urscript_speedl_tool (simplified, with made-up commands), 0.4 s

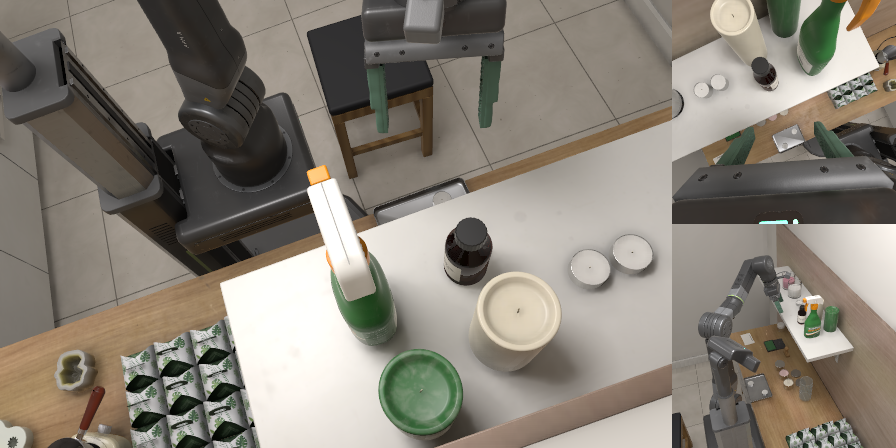R 22 473 303, -1 94 -34, -100 0 3, 85. Camera 1112, -14 91 38, 99 15 0

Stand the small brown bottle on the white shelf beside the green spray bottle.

halt
